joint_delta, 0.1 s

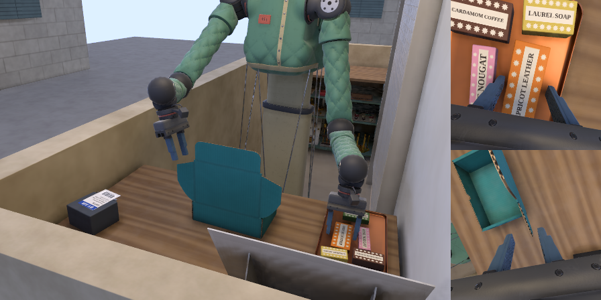R joints 49 7 -39 69 47 -94 -51, 929 39 234, 1 31 -95, 100 -5 0, 40. L joints 14 14 16 83 12 -85 -9, 769 547 25, 26 4 -97, 14 -99 0, 70. Torso joints 944. Base. Camera 1795 709 709, -80 -46 -39, -51 86 2

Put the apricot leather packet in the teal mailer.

R499501500501500500500500 L498499500497500506500500 B500500500
